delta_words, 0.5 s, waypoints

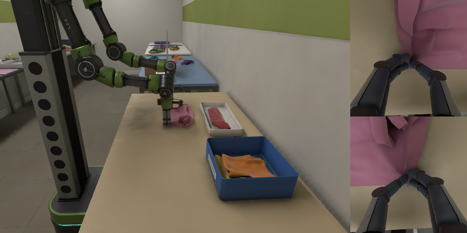R -44 506 1069, 0 100 0, 3 0 -100, 0, tips 0 -9 147, 12 6 147, -12 7 147. L -36 506 1300, 0 100 0, -10 0 -99, 0, tips 0 10 146, 12 -6 148, -12 -6 147. Base. Camera 524, 0 40 91, 100 0 0

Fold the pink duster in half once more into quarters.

R left 1 down 3 tipaway 0t500531481i500477487m500477488 L down 4 away 1 tipaway 0 open 1t500469481i500523487m500523488 B500500500
